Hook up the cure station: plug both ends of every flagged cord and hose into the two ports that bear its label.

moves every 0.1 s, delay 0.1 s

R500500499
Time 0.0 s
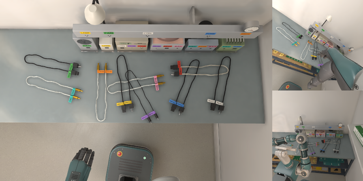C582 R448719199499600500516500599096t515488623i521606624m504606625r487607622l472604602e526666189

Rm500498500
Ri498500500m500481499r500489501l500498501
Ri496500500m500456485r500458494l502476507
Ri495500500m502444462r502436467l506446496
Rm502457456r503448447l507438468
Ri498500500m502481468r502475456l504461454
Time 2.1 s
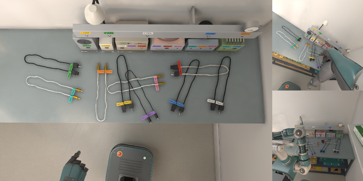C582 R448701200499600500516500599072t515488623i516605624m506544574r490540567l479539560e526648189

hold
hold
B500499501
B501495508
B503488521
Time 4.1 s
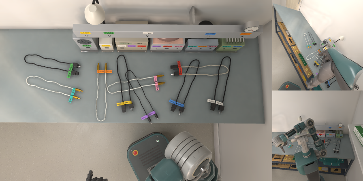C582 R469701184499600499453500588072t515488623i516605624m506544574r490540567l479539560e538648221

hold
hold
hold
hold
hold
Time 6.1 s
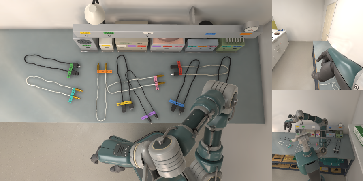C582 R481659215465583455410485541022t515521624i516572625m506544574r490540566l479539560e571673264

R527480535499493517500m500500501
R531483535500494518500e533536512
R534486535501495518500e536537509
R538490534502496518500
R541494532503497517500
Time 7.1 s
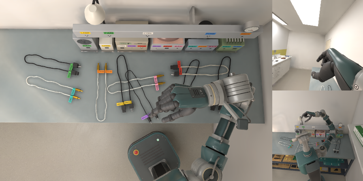C582 R522651248430554454431431524024t515520625i515574626m506543575r490540566l479539560e607713270

R544527492511496505500
R538531488512496502500
R534534486512497500500e519534481
R533536491511499499500e502544490
R533538499509502499500e494550492
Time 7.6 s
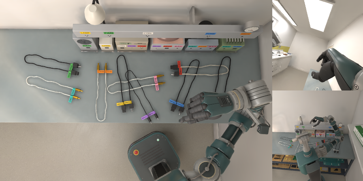C582 R544667245427558463436423505024t515520625i515574626m506543575r490540566l479539559e626730258

R533540506505506500500e489553490
R533541511502509501500
R530542514500511500500
R526544516499513500500
R523545517498515499500e489545474
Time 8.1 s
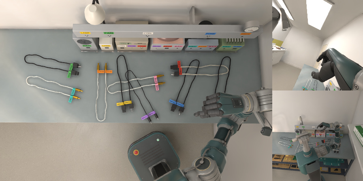C582 R561688251422559478439422510024t515520625i515574626m506543575r490540566l479539559e621758252

R521545518498516498500e493540469
R520545518497517498500e492536469
R520545518496517498500e489534470
R519545518495517497500e488530470
R519545517493517497500e488526469
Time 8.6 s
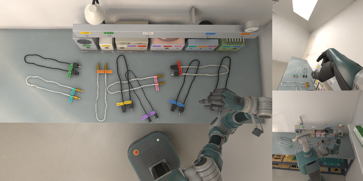C582 R573713262419559500444424533024t515520625i515574626m506543575r490540566l479539559e615779236

R518545516492517497500
R517545515492517496500e495520462
R517546513491517496500
R516547512490516496500
R514547513489515495500
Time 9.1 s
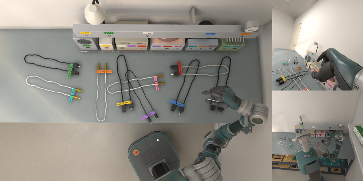C582 R583738272425565514455434560024t515520625i515574626m506543575r490540566l479539559e609792217

R511547514489515495500
R505545519488514494500
R499543525488513493500
R495542529488513493500e491505494
R493542531488514494500
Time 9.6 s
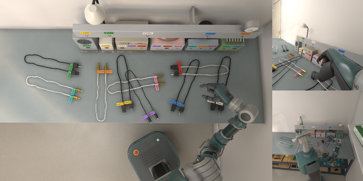C582 R587764283436575517468454583024t515520625i515574626m506543575r490540566l479539559e604797204

R492541532488514495500
R492541532488513495500
R492541532487513496500
R493541532487513496500
R493541532487513497500e487501516
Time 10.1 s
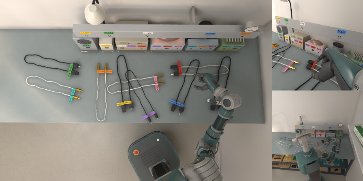C582 R584787300447584511487479597024t515520625i515574626m506543575r490540566l479539559e599799205

R493540532487513497500
R493535529489512498500
R495528523491509499500
R497516514495506499500
R499505505
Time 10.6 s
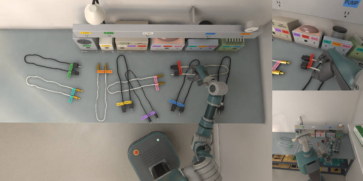C582 R581807314451587503505500600024t515520625i515574626m506543575r490540566l479539560e593799213

hold
hold
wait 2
R499498498
hold
hold
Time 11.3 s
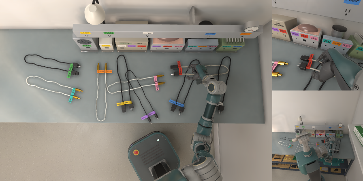C582 R581807315452588503507500600024t515520625i515574626m506543575r490540566l479539559e593799214

hold
R490505498
R479511499501499501500
R472518499
R470522500501500500500e488505491
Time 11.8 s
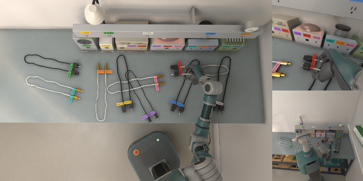C582 R575810315451587503506499600024t515520625i515574626m506543575r490540566l479539559e590800213

R478522499501500500500e500503490
R489518499e504501493
R497510499
R498504499
hold
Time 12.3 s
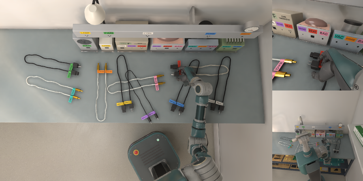C582 R568820315451587504506499600024t515520625i515574626m506543575r490540566l479539559e588801209

hold
Rt500504500i500496500
Rt500506500i500494500
Rt500506500i500494500
Rt500505500i500493500
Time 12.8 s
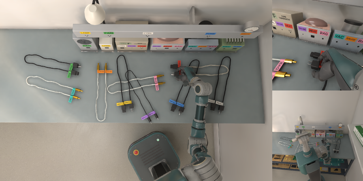C582 R567820315451587504506499600018t515524625i515570626m506543575r490540566l479539560e588801209

Rt500505500i501493500
Rt500505500i501493500
Rt500501499i500497499
Rt501514496i502485495m500500498r500500499l500501499
Rt502527490i504474489m500500497r500500497l500500497
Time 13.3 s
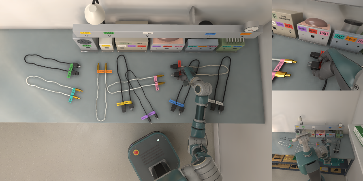C582 R567820315451587504506499600012t515527625i515565626m506543575r490540566l479539559e588801209

Rt504536485i506467484l501500497
R500497498t504535485m500500497r500500497l501500497
R500488498m500500497r500500497l501501498
R501478496500499500500m500500497l500500498
R505476488500493500500i506467484m500500497r500500497l500500498
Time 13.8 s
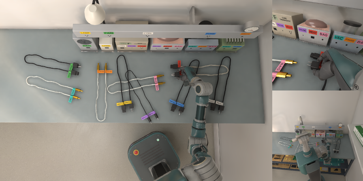C582 R567817315451587504506499600009t515529624i516563625m506544570r490540562l479540555e588801209

R510479480500486500500
R513487474501482500500m500500497r500501497l500501498
R513493472501481500500
R513497471500481500500m500500497r500501498l500501498
R513497472500480500500
